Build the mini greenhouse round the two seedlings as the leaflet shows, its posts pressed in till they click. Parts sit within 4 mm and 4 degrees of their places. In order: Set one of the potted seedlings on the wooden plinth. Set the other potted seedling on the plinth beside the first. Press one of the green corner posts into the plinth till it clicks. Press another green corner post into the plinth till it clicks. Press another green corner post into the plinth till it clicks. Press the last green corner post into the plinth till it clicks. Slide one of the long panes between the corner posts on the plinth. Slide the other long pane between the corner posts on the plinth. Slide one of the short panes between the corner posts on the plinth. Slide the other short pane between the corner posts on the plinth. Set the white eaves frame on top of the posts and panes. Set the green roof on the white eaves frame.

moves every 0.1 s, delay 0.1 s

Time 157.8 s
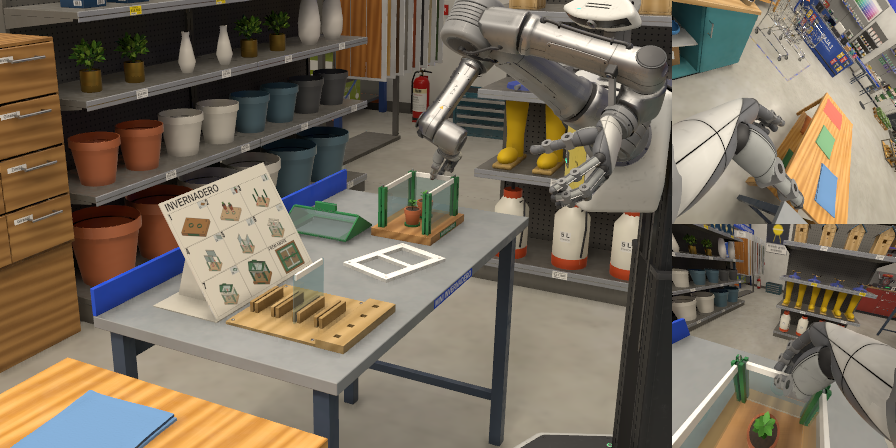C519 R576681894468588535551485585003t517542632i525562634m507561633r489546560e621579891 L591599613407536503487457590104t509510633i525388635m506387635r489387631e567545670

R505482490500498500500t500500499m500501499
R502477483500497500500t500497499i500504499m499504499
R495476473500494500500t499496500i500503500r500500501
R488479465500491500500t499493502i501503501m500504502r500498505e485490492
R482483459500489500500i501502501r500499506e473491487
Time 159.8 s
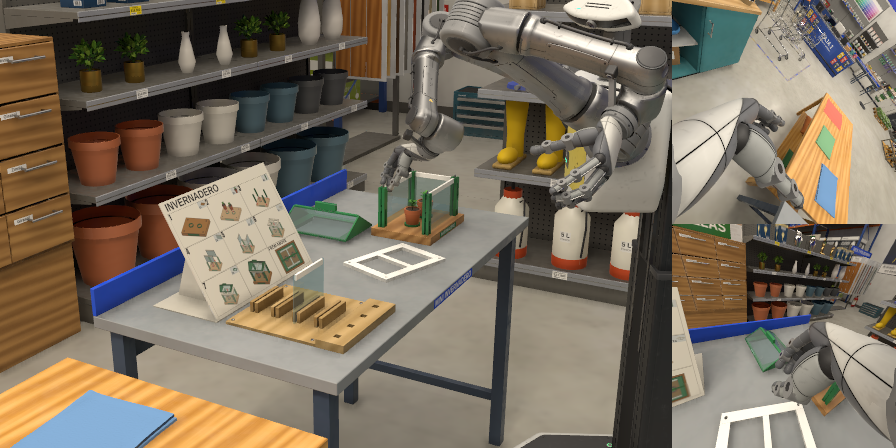C519 R535663807454589501476486596020t516532634i525569635m507569635r489543571e573571849 L591600612407536503487457589104t509510633i525388635m506387635r489387631e567545670

R476500453499487501500
R476500454499487500500
R476500454499487500500
R476500454499487501500
R476500454499487501500
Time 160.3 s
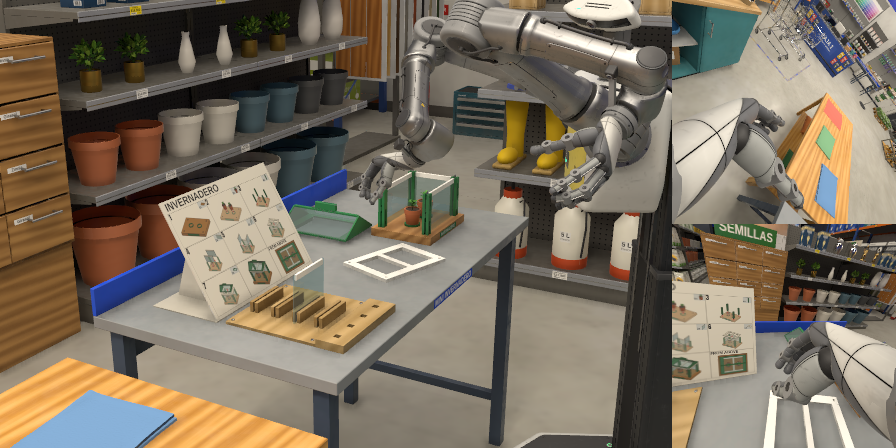C519 R521663780455589490453487587020t516532634i525569635m507569635r489543571e565573832 L591600612407536503487457589104t509510633i525388635m506387635r489387631e567545670

R476501454499487501500
R475501454499486501500e493505472
R475502454499486500500
R475502455499487500500
R475503455499487501500
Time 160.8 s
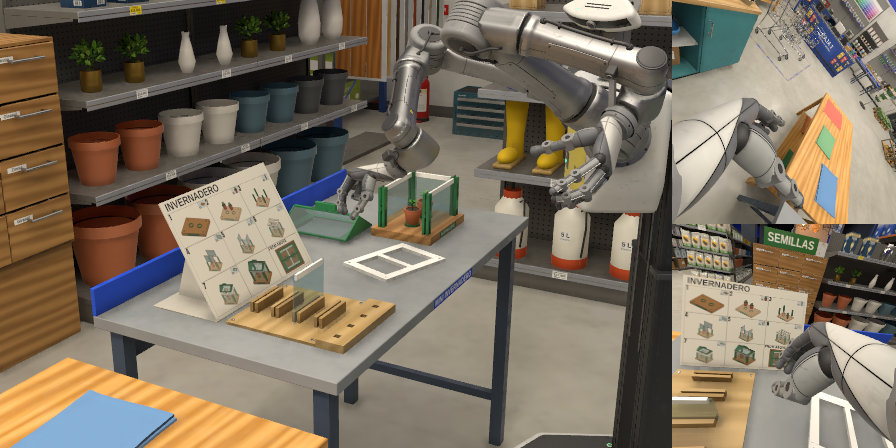C519 R507665754460589479433487573020t516532634i525569635m507569635r489543571e560576816 L591600612407536503487457589104t509510633i525388635m506387635r489387631e567545670

R475505455499487501500
R476508456499487501500
R477511458499487501500
R479513463499489501500
R483515472499491501500
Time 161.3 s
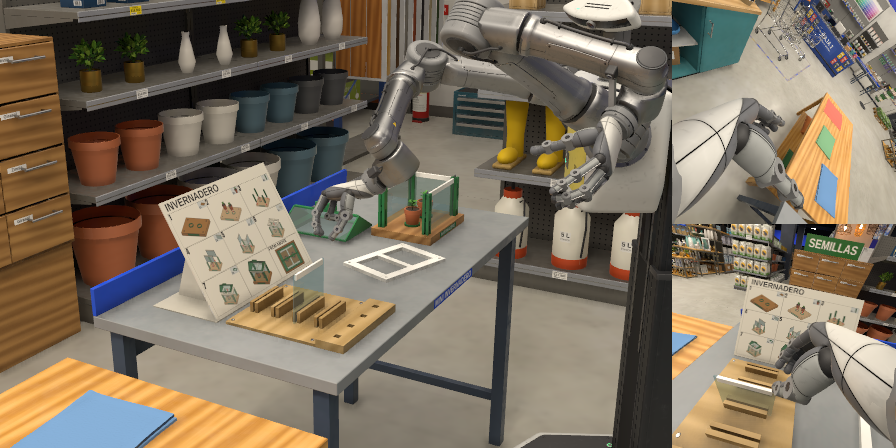C519 R494669728466589470418487556020t516532634i525569635m507569635r489543571e557584801 L591600612407536503487457589104t509510633i525388635m506387635r489387631e567545670

R488514483499494501500
R493508492499497501500
R497504498
R499501501
hold
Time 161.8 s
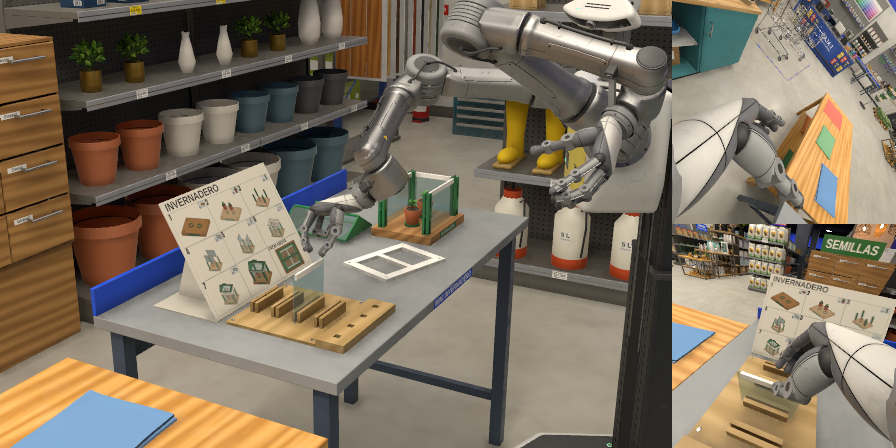C519 R489675720468589467414487550020t516532634i525569635m507569635r489543571e557591795 L591600612407536503487457589104t509510633i525388635m506387635r489387631e567545670

hold
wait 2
R501499503
hold
R501499503
hold
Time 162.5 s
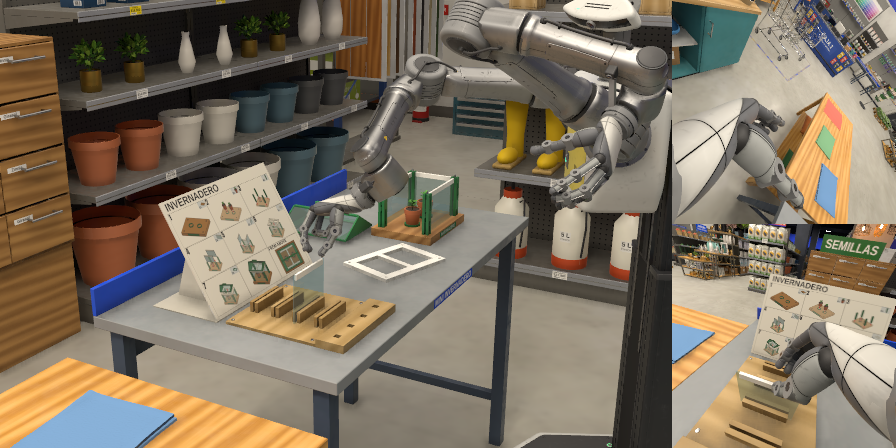C519 R489675721468588467414487550020t516532634i525569635m507569635r489543571e557591795 L591600612407536503487457589104t509510633i525388635m506387635r489387631e567545670

hold
R501502499
R499506498
R497511496
R496515494t500502500i500499500m500498500
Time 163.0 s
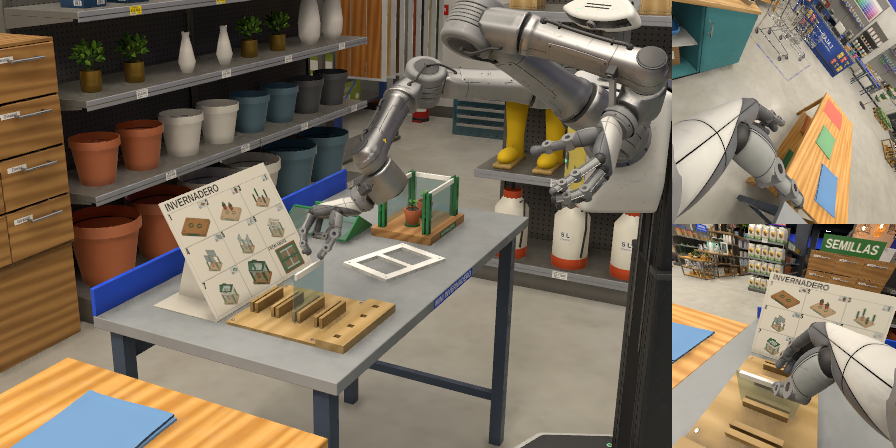C519 R488677720468589467414487550020t516532634i525569635m507569635r489543571e557593794 L591600612407536503487457589104t509510633i525388635m506387635r489387631e567545670

R496517494499499499500t500505499i500498500
R496515495t502517495i499493498m499493497r500500498
R498509497t500501500i500499500m500499500r500500501
R499504499t500508498i500496499m500496499r500500499
R501501500t498492502i501502501m500502502r500500501
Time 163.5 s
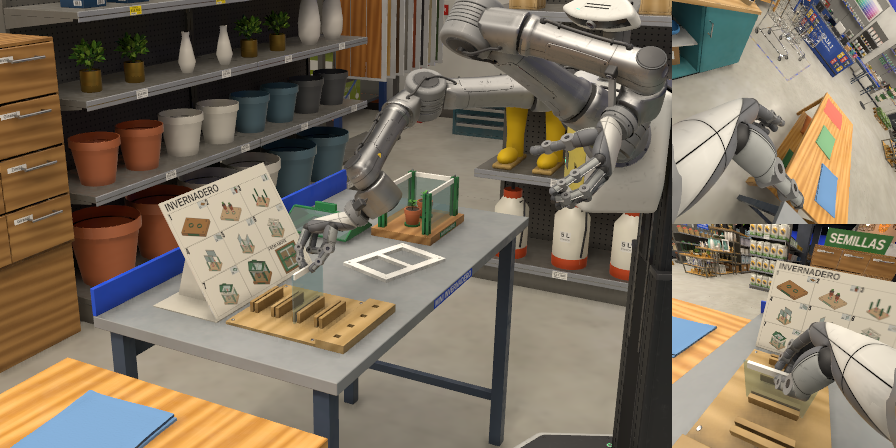C519 R485685717469589466414489549008t517541633i525565635m507565634r489543571e557600790 L591600612407536503487457589104t509510633i525388635m506387635r489387631e567545670

R501500501m500502501
hold
hold
Rt500501500i500498500m500498500
Rt501505500i500495500m500495500
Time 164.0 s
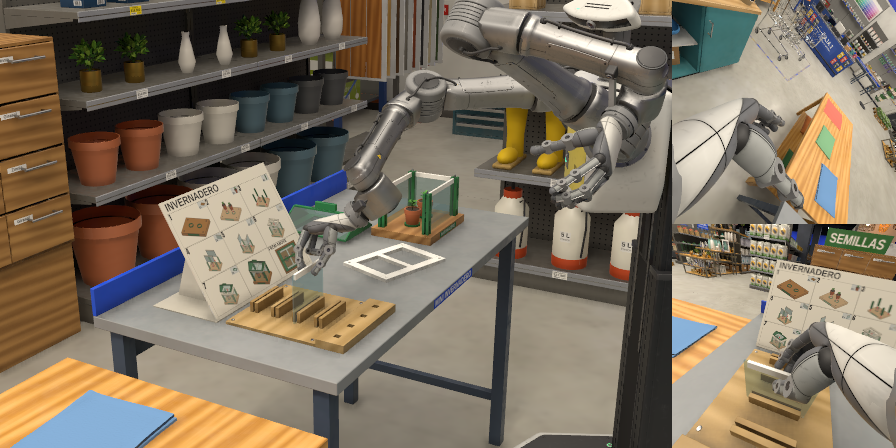C519 R485685717469589466414489549014t516535634i526566635m507566635r489543571e557601790 L591600612407536503487457589104t509510633i525388635m506387635r489387631e567545670

Rm500495500
Ri500495500m500495500
Rt501503500i500495500m500495500
Rt501503500i500494500m500495500
Rt501509497i498495498m500495498
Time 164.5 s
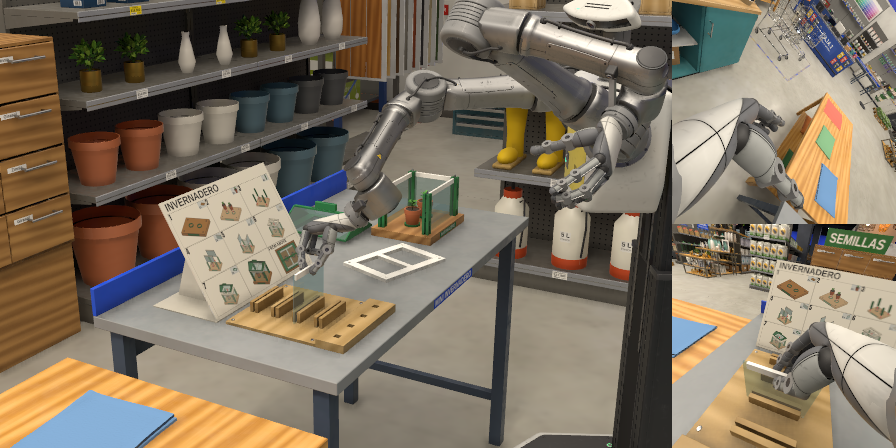C519 R485685717469589466414488549004t517539634i526559636m507559636r489543571e557601790 L591600612407536504487457589104t509510633i525388635m506387635r489387631e567545670

Rt504533484i496484492m499486491r500501498
Rt508551466i493475485m498477483r500500497
Rt509554460i493471483m497474481r500500497
Rt509553460i491470483m496473481r500500497
R502496501t509553461r500500497
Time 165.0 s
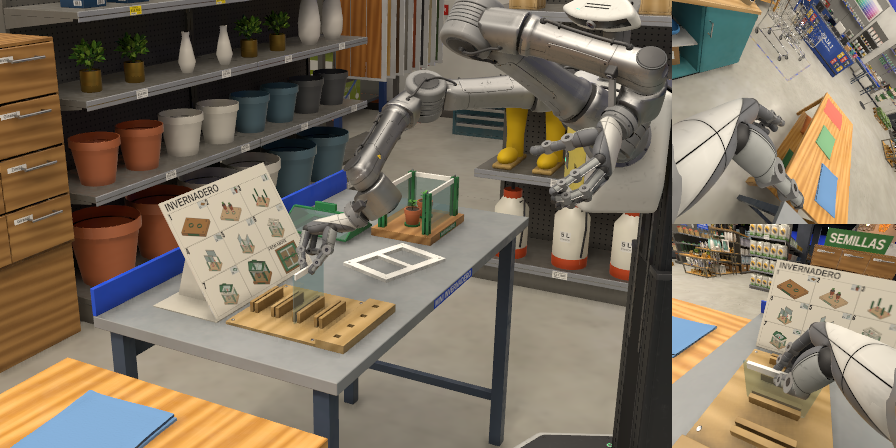C519 R485685717469589466414489549000t517543633i526558635m507557635r489544568e557601790 L591600612407536504487457589104t509510633i525388635m506387635r489387631e567545670

R502493501t509552461m497472481r500500497
R502487501t509552461r500501497
R502480502500501500500t509552461i492470482r500501497
R506473509500504500500t509552461r500501497
R510468517500507501500t509552461r500501497
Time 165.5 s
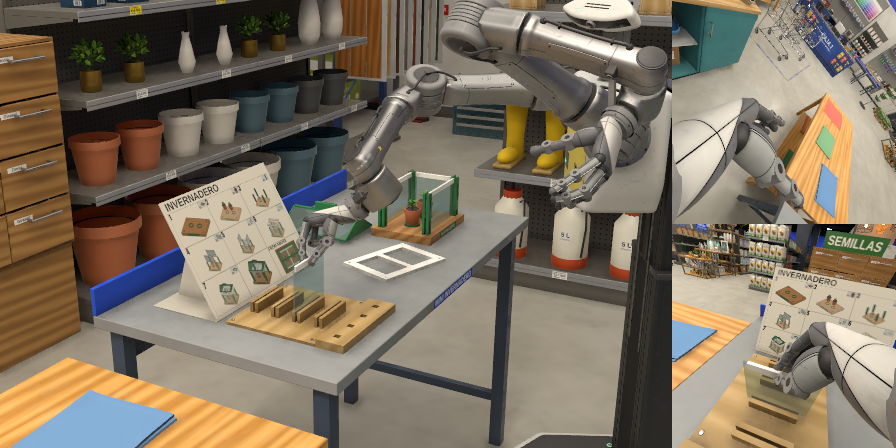C519 R486679718468589466414488550000t517543633i526558635m507557635r489545563e557597791 L591600612407536504487457589104t509510633i525388635m506387635r489387631e567545670

R515468527501510501500t509552461
R519471535501513500500t509552461r500501499
R522476542500515500500t509552461r500501499
R524479545500516501500t509552461
R524481547501516501500t509552461
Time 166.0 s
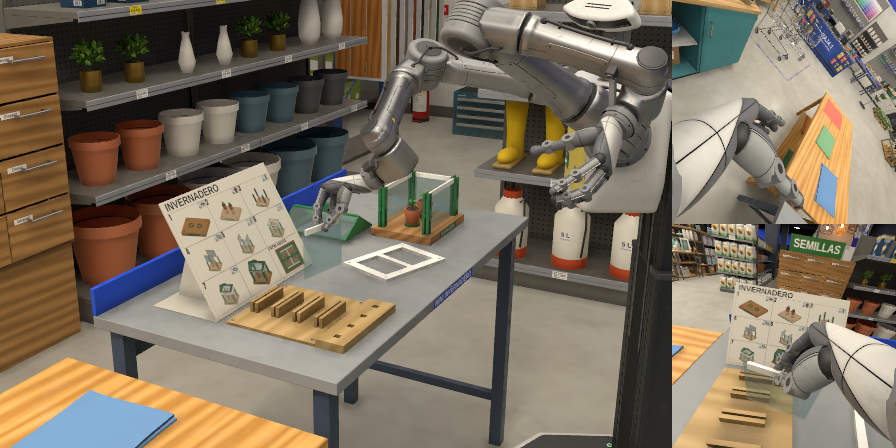C519 R496663738459588475430487570000t517543633i526558635m507557635r489546560e558580803 L591600612407536504487457589104t509510633i525388635m506387635r489387631e567545670

R525483548501516500500t508552462
R525485548501516500500t508552462
R525486548501517501500t508552462
R526486549502517501500t508552461
R526486548501516500500t508552462
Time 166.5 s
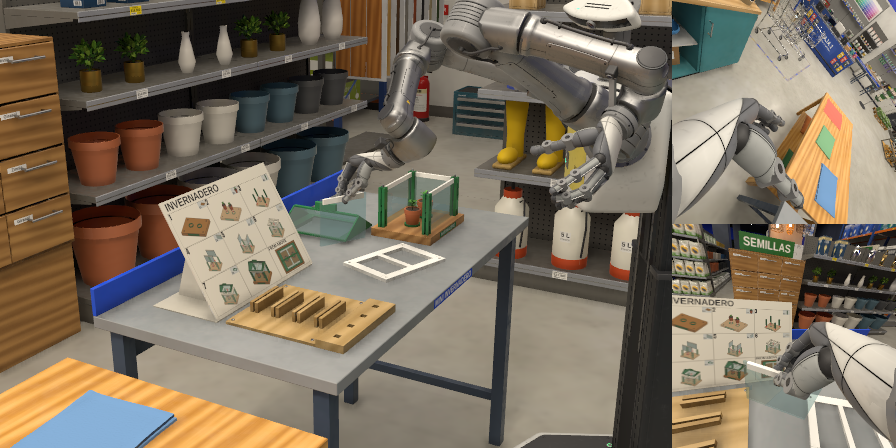C519 R507655761452587488451485586000t517543633i526558635m507557635r489546560e561573814 L591600612407536504487457589104t509510633i525388635m506387635r489387631e567545670

R525487548501516500500t508552462
R525489549501517500500t508552462
R525489549501517500500t508552462
R525489549501517501500t508552462e512484520
R525490549501517501500t508552462e514479517
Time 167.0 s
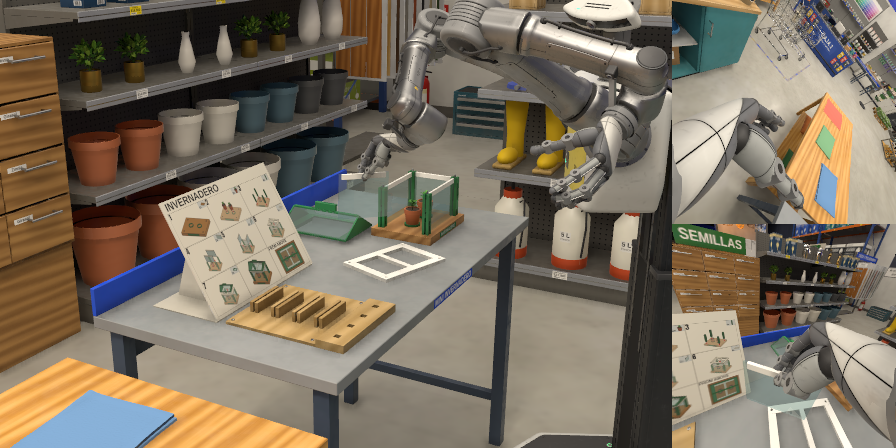C519 R521649787449586503479484596000t517543633i526558635m507557635r489546560e566567829 L591600612407536504487457589104t509510633i525388635m506387635r489387631e567545670

R525490549501517500500t508552462e516478517
R526490550501517500500t508552462e517480518
R526491550501517501500t508552462e517487524
R525492550501517501500t508552462e517493527
R525493550501517500500t508552462e519488523
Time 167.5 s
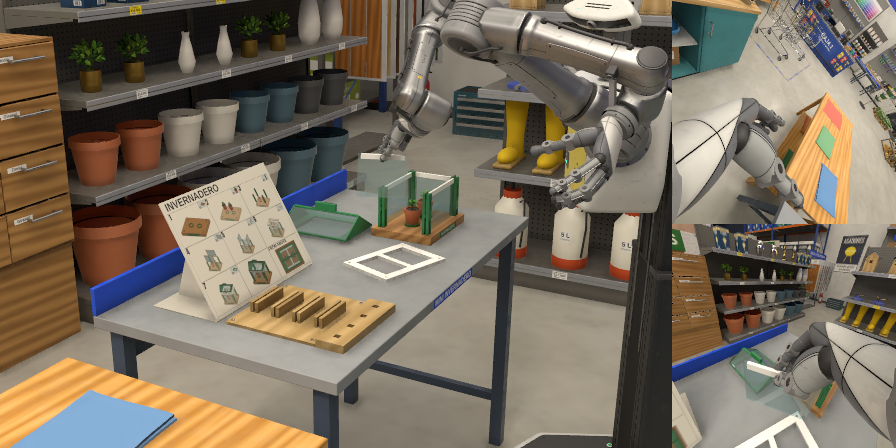C519 R534644814451585519509483598000t517543633i526558635m507557635r489546560e575556840 L591600612407536504487457589104t509510633i525388635m506387635r489387631e567545670

R525494550501516500500t508552462e520489523
R525496549501516501500t508552462e520496527
R524500548501517501500t508552462
R523505545501516500500t508552462
R519509537501513500500t508552462
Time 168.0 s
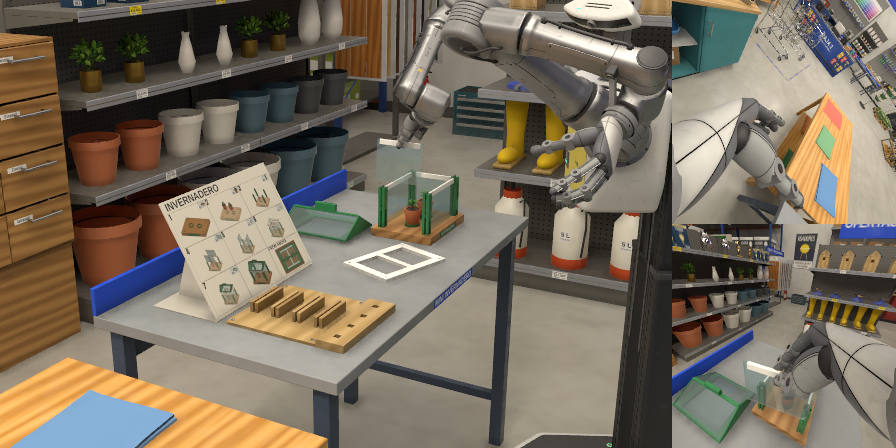C519 R547642840457584533537483591000t517543633i526558635m507557635r489546560e587553855 L591600612407536504487457589104t509510633i525388635m506387635r489387631e567545670

R513511526501510500500t508552462
R508510515500506500500t508552462
R505506506500503500500t508552462
R503502502t508552462
Rt508552462
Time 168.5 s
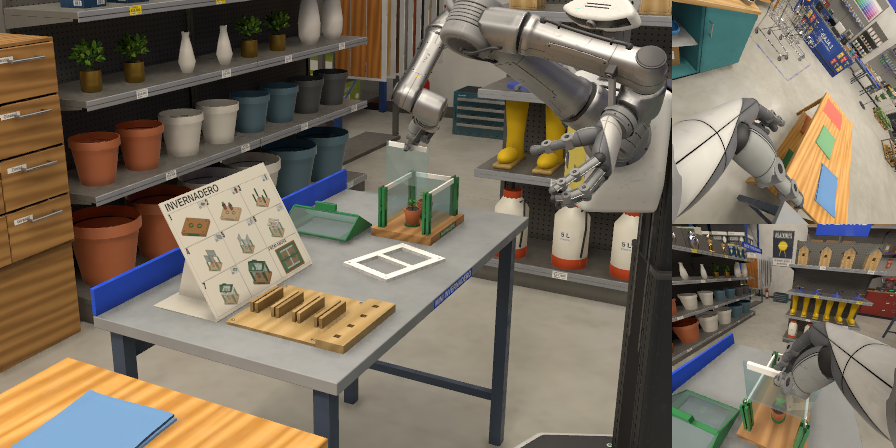C519 R552647850462584539549482586000t517543633i526558635m507557635r489546560e590557863 L591600612407536503487457590104t509510633i525388635m506387635r489387631e567545670

Rt508552462
Rt508552462
Rt508552462
Rt507552462
Rt507552462
Rt507552462
R501500499t507552462
R501500498t507552462
Rt507552462
Rt507552463
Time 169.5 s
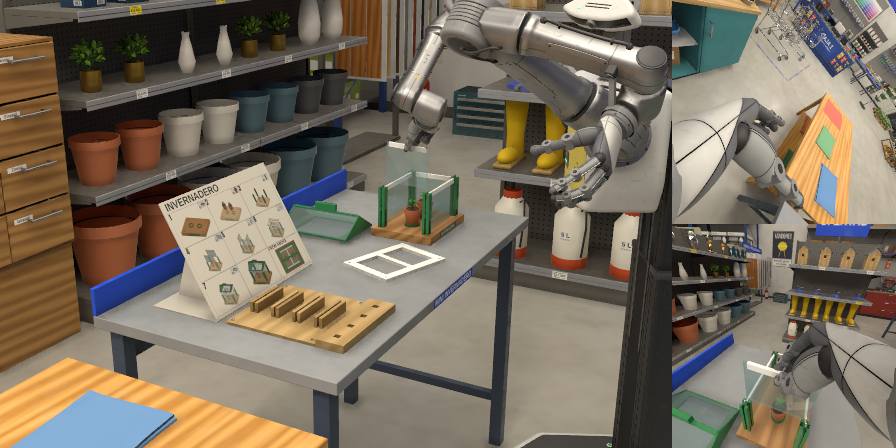C519 R552648850462584539549482586000t517543633i526558635m507557635r489546560e590557862 L591600612407536503487457589104t509510633i525388635m506387635r489387631e567545670

Rt507552463
Rt507552463
R502500501499500502500t507552462
R502502502498501504500t507552463
R502503502497502503500t507552463
R502504501t507552463
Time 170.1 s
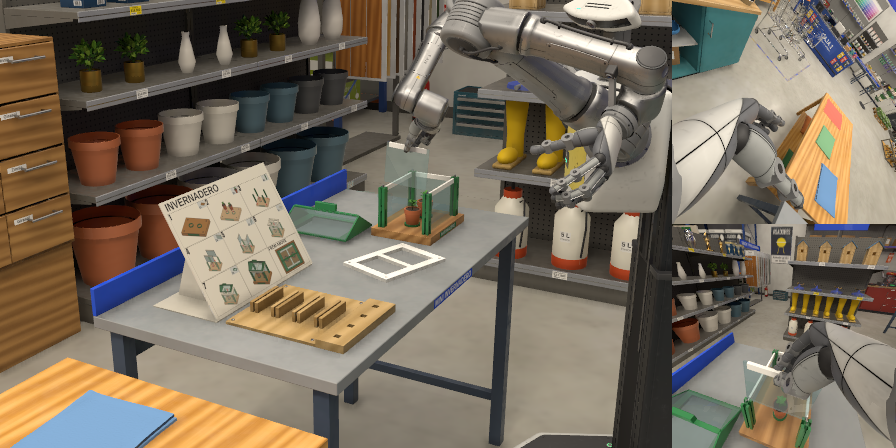C519 R552648850459583538550486585000t517543633i526558635m507557635r489546560e591558864 L591600612407536503487457589104t509510633i525388635m506387635r489387631e567545670

R501505501t507552463m497473481
R501505500t507552463
R501504500t507552463
R502503499t507551463
R502502499t507551463
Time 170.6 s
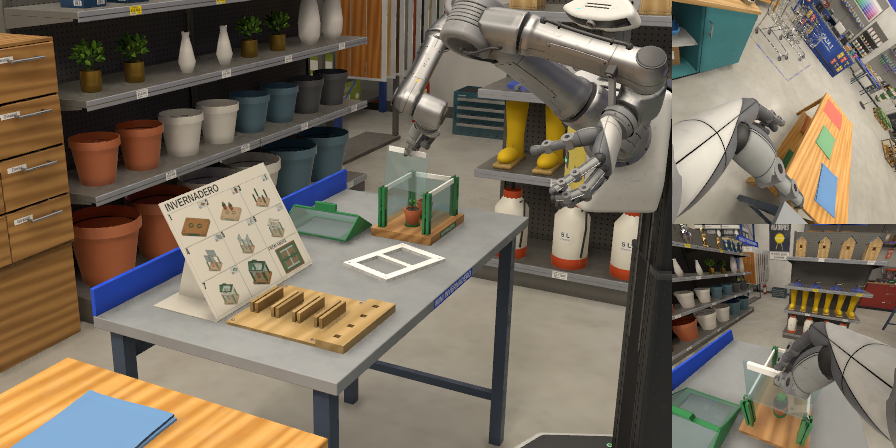C519 R552651851459584537551487585000t517543633i526558635m507557635r489546560e590559864 L591600612407536503487457589104t509510633i525388635m506387635r489387631e567545670

R502501499t507551463i492469482
R501501500499500499500t507551463
R499501502498500497500t507551463
R497500503498500496500t507551463
R497501503498500496500t507551463
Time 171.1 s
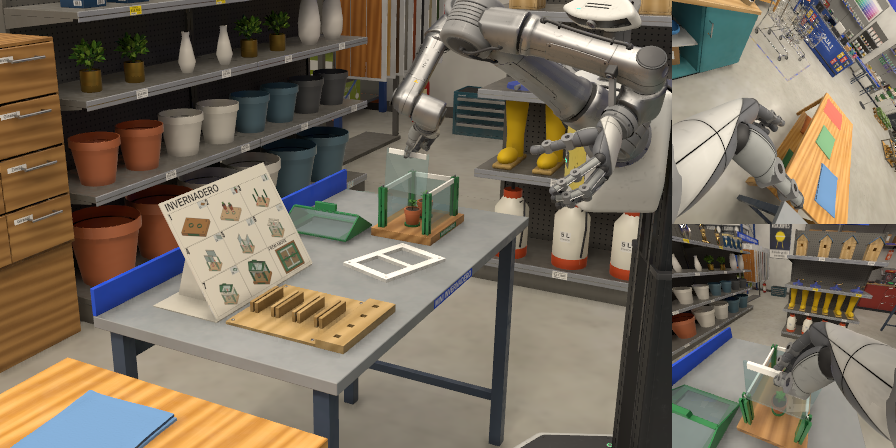C519 R552652851462585536550487585000t517543633i526558635m507557635r489546560e590560864 L591600612407536503487457589104t509510633i525388635m506387635r489387631e567545670

R498502502t507551463
R499503501499500499500t506551463
R500503500t506551463
Rt506551463
Rt506551463
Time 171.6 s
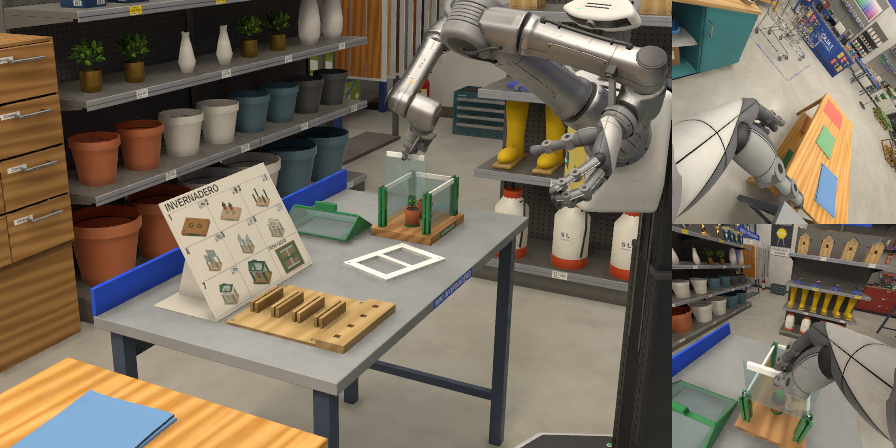C519 R551654851465587534550487586000t517543633i526558635m507557635r489546560e590561865 L591600612407536503487457589104t509510633i525388635m506387635r489387631e567545670

Rt506551463
Rt506551463
R502501500t506551463
R502506500t506551463e495502496
R501513500t506551463
R500521500t506551463
R501528500t506551463
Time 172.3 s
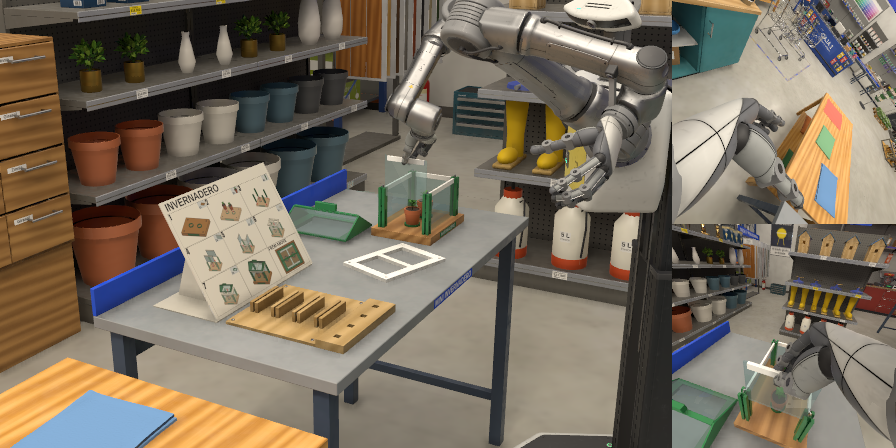C519 R551659851465587534550487586000t517543633i526558635m507557635r489546560e588562864 L591600612407536503487457589104t509510633i525388635m506387635r489387631e567545670

R501532500t506551463
R501532500500499500500t506551463
R502530500t506551463
R502526500t506551463
R501520499t506551463
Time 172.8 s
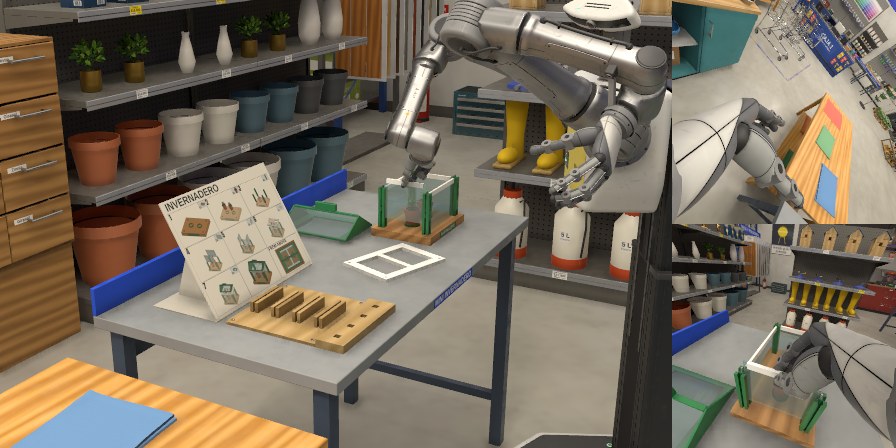C519 R551676852465587534549486586000t517543633i526558635m507557635r489546560e581574861 L591600612407536503487457589104t509510633i525388635m506387635r489387631e567545670

R502513500t506551464
R502507500t506551464
R501503500t506551464
Rt506551464
Rt506551464
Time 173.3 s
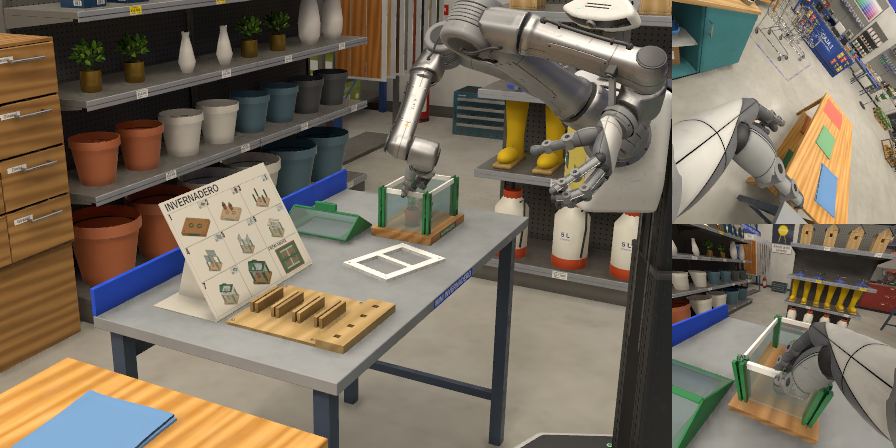C519 R551682851465587534549487586000t517543633i526558635m507557635r489546560e578579860 L591599612407536503487457589104t509510633i525388635m506387635r489387631e567545670

R501499500t506551464
Rt505551464
Rt505551464
Rt505551464
Rt501530486i496483492m499485492
Rt500501500i500499500m500499500
Rt500499500i500501500m502500500
Ri499501500m504501500
Rt500501499i499501499m501501499
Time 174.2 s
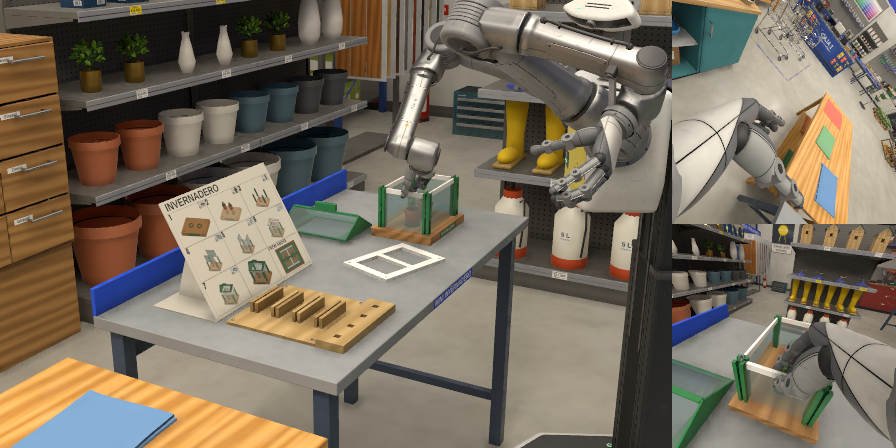C519 R551681851465587534549487586003t517540634i526560636m506559636r489546560e578579860 L591600612407536503487457589104t509510633i525388635m506387635r489387631e567545670

Rt500500499
Rt500497499i500505499m501505499r500500501
Rt499496500i500505500m501506500r500498505
Rt499497501i500503500m500504500r500497507
Rt500499501r500497507
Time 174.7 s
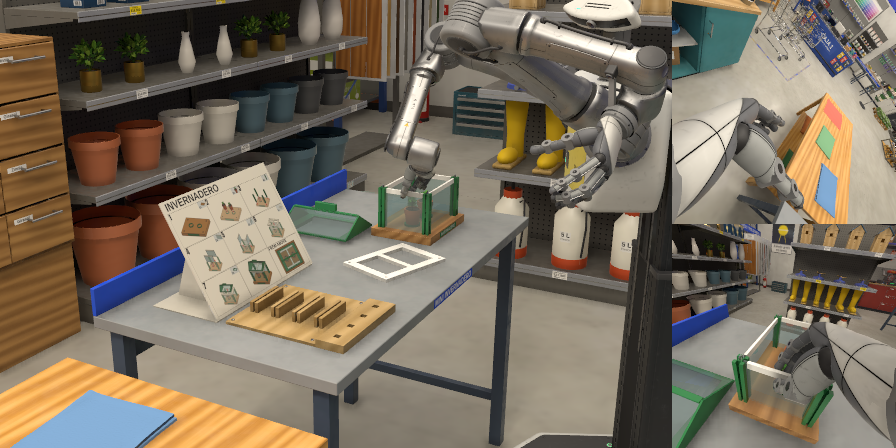C519 R551681851465587534549487586012t516537633i526565635m507565635r489545563e578579860 L591600612407536503487457589104t509510633i525388635m506387635r489387631e567545670

R502498500t499496501i500504501m500504501r500499506
R503495499i500504500e499496497
R505489497i500503500
R507482494t500499500m500501500r500500501
R507477494
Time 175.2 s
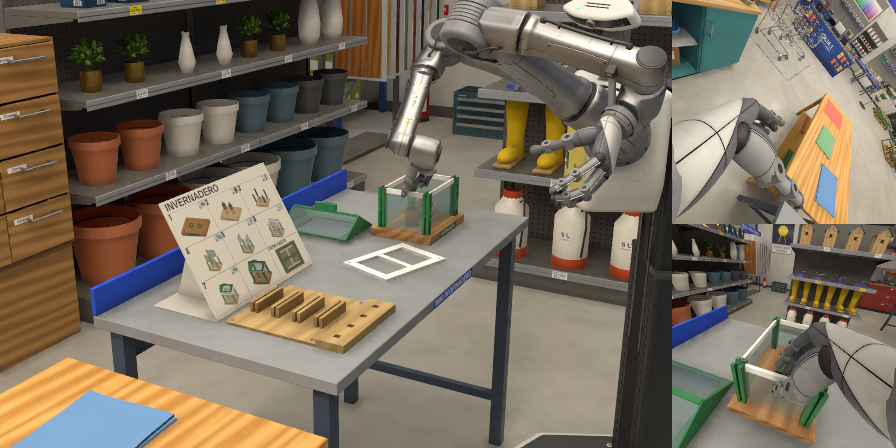C519 R552678850465587534549487586020t516532634i526569635m507569636r489543570e578577860 L591600612407536503487457589104t509510633i525388635m506387635r489387631e567545670

R506476495
R504479497
R503485499
R501492499
R500496500
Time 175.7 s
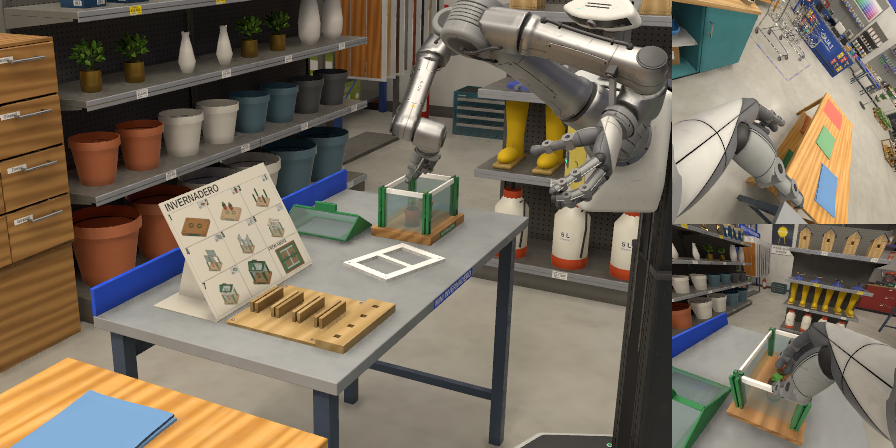C519 R554668848465587534549487586020t516533634i526569635m507569635r489543571e582570861 L591600612407536503487457589104t509510633i525388635m506387635r489387631e567545670

hold
R501499500
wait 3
Rt500499500i500502501m500499499
Rt498490502i499513503m499492494
Rt496475502i497528502m498480475
Rt494465500i495535499m499482459
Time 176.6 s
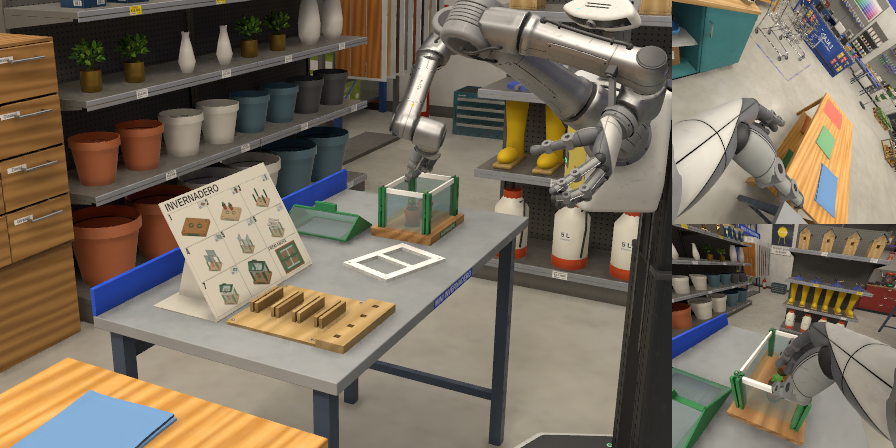C519 R554668848465587534549487586023t515530635i526573637m507566633r489543571e582569861 L591600612407536503487457589104t509510633i525388635m506387635r489387631e567545670

Rt495469497i492529496m500491459
Rt497481496i496515496m501498473
Ri496505498m501499489
Rm501499495
hold
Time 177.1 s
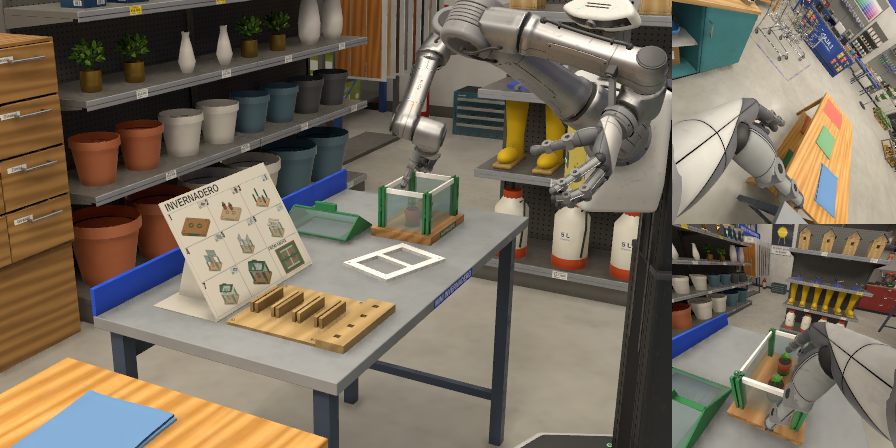C519 R554668848465587534549487586072t509491633i518612634m506547582r489543571e582569861 L591600612407536503487457589104t509510633i525388635m506387635r489387631e567545670

Rm500500499
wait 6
R500500496499501499500t500503501i500496501
R498501491498502498500t501507501i500491501
R496504483497503498500t502510501i500489501
R494507475496505497500t502511500i500489500
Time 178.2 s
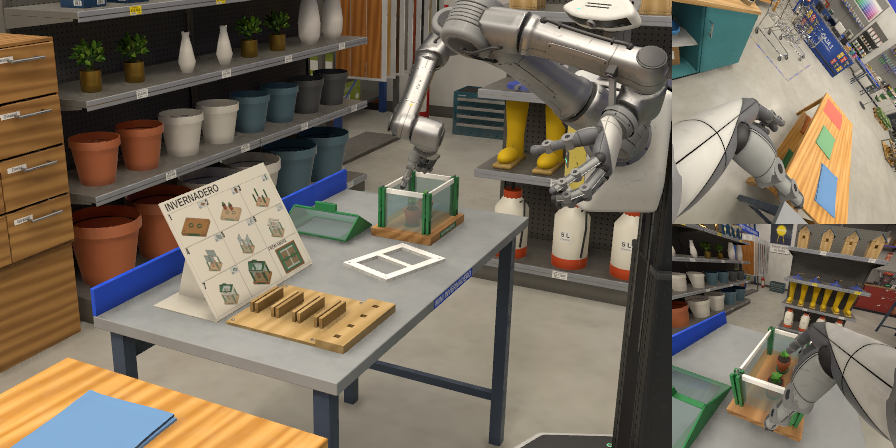C519 R553668847466588533550487585068t509493634i516607635m507547580r489543571e581570860 L591599612407536503487457589104t509510633i525388635m506387635r489387631e567545670

R491508470494506495500t502510500i500490499
R490509468493506494500t502510497i500490495
R490511467493507495500t502510494i500490492e483513479
R490513466493507495500t503510491i500491490
R490514467493506495500t502510491i500491493
